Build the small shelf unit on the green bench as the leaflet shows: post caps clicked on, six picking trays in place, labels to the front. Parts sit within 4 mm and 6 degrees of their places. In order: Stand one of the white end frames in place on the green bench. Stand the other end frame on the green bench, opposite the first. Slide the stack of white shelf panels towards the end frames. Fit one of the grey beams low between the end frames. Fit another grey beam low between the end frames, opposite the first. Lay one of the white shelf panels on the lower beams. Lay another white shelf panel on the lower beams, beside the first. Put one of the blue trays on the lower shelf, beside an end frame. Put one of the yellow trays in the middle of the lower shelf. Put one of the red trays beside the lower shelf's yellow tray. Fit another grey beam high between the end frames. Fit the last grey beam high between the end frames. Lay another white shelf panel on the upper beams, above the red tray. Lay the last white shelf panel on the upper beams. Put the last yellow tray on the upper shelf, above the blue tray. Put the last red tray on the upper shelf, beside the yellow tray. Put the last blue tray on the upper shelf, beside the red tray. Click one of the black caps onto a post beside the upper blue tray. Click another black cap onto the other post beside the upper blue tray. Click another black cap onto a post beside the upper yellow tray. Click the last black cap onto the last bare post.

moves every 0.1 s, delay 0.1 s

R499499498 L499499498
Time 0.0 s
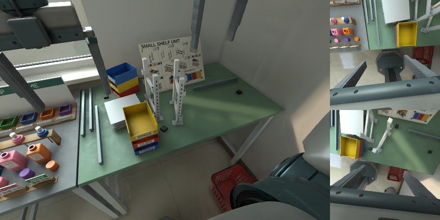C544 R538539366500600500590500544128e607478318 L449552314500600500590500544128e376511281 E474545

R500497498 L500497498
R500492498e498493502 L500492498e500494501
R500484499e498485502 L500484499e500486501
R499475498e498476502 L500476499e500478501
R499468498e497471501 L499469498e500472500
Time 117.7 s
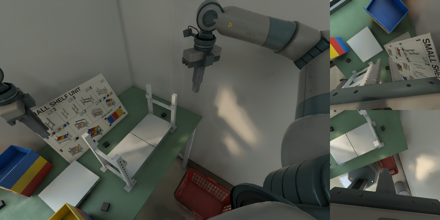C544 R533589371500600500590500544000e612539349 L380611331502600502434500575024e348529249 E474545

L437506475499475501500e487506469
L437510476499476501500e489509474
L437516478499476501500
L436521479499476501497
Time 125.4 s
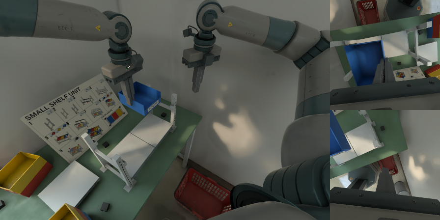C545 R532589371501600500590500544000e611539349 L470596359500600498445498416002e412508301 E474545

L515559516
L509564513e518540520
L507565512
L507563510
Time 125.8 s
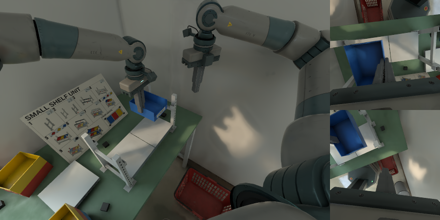C545 R532589371501600500590500544000e612539349 L475616364500600498447498415002e419520307 E474545

L506553509
L504541506
L502524503
hold
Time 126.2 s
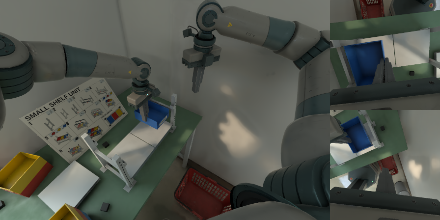C545 R532589371501600500590500544000e611539349 L476632367500600498446498416002e422530311 E474545

hold
hold
hold
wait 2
L499499498
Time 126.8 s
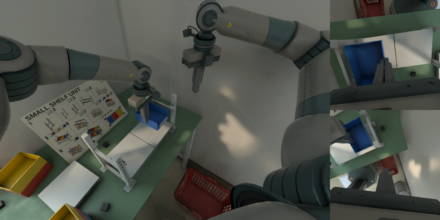C545 R532589371501600500590500544000e612539349 L476633367500600499446499416002e422531311 E474545

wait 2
L500501501
L502504504501500499500
L503509505
L503514505
L502523503
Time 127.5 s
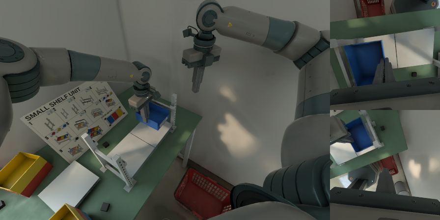C545 R532589371501600500590500544000e612539349 L477635369501600499446499416002e423534312 E474545

L501531501501500500500
L500533499
L499529499
L499522498
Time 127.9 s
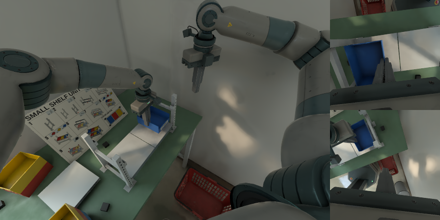C545 R532589371501600500590500544000e612539349 L477644369500600499446499416002e425540313 E474545

L500515499501500500520e502518502
L500509499e500515501
hold
hold
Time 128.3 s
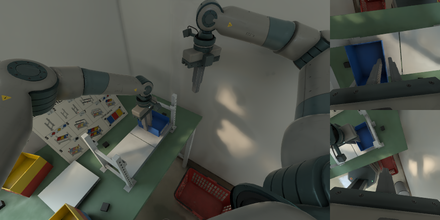C545 R532589371501600500590500544000e612539349 L477650369500600500446500416022e425544313 E474545

hold
hold
R493500493500503500500 L499490498
R485501486500507500510 L498480497
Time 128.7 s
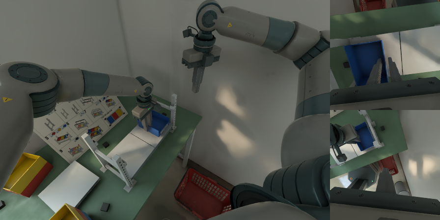C545 R532589371501600500590500543000e611539349 L477650369500600500446500416022e425545313 E474545

R470502474500512500506 L493466495500502500500
R458503464500516500506 L487458492500505500500
R450505456500519500500e460493521 L479456489500511500500
R446506453500521500504e454490522 L473459485500518500500
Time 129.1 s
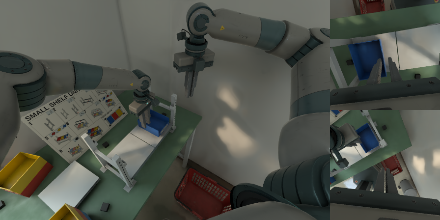C545 R521591362501600500596499529004e603538354 L474638368500600500442500418022e419536311 E474545

R445506452500522500500e449489522 L467465482500522500500
R445506451500522500500e444488521 L463468479500525500500
R445505451500522501500 L460470478499525500500
R445505451500522501503 L459470478499526500500
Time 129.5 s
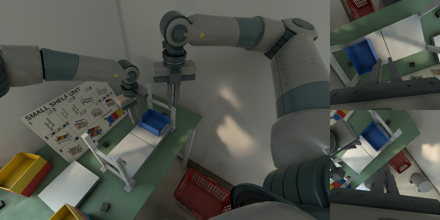C545 R503592347501600500600499505008e585533361 L463627362500600500423500436022e407527306 E474545

R444505451500522501500 L459469478499526500500
R444504451499522501500e428489511 L459469477500525500500
R444503451499522501500e425487506 L459469477500525500500
R444501451499522501504e424485501 L459470477500525500500
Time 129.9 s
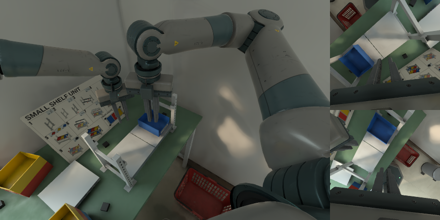C545 R486594332501600500598499480011e562529365 L450618356500600500408500460022e394522298 E474545

R445500451500522500500 L459470478499525500500
R445500451500522500503 L459471478499525500500
R445503451500520501500 L459471477499525500500
R445506451500517501500 L459472478500526500500
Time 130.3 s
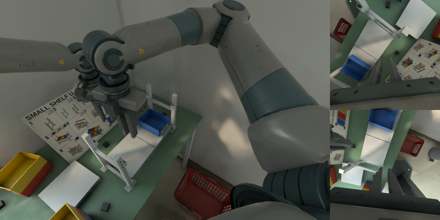C545 R468595316501600500590499457018e537524363 L437608349500600500401500487022e382518288 E474545

R446511452500512501500e427499482 L459474477500526500500e468492468
R447516453500509501504e429503479 L459475478500526500500
R448520454500506501500e431508476 L459477478500525500500
R449523455500505501500e434513474 L460480478500525501500
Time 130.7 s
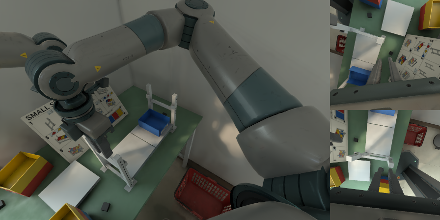C544 R453598303501600500585499447022e519524359 L426601343501600500401501513022e374515280 E474545

R450527456500504501500e437517472 L460484478499525501500
R451530457e440520470 L461486479499525501500
R453534458 L461488479499525500500
R454537459 L461490479500525500500
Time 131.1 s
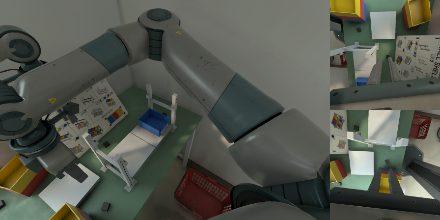C544 R434609288501600500582499443022e493529347 L411596336500600500410500543022e363515267 E474545

R455538460 L461491478500525500500
R458537462 L461491478500526500500
R466531469 L461491479500526501500
R475523477 L461490479500526501500
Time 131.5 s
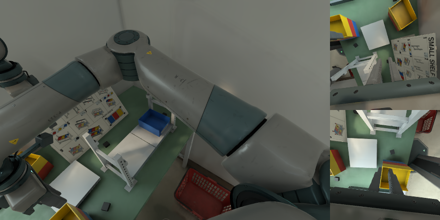C544 R421621276501600500582499443022e478538335 L398593329501600500426500567022e355518256 E474545

R485513487 L461489479500525501500e483506468
L462489479499525500500e485505469
L466490481499522500500
L472492484500518500500
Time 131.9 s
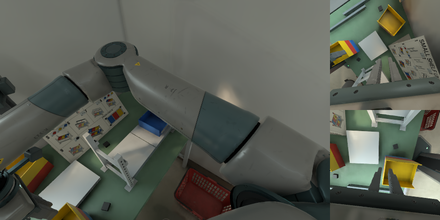C544 R417624272501600500582500443022e474541332 L385590323501600500447500585022e350520245 E474545

L482494490500512501500
hold
L498498498
R502499500
